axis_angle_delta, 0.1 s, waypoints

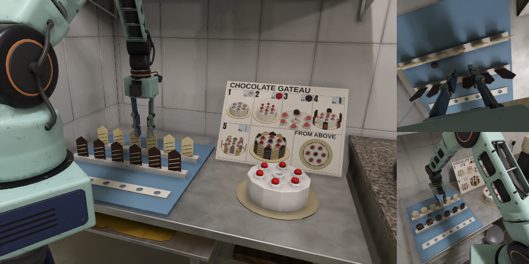R 436 368 921, 1 0 -100, 55 -83 1, 34. Base. Camera -16 -477 1251, 60 73 -33, 78 -63 2

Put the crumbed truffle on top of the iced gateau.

position: -2.3 5.7 -0.4; rotation: -0.98 0.02 0.21 0.4
base: 0.1 0.0 0.0
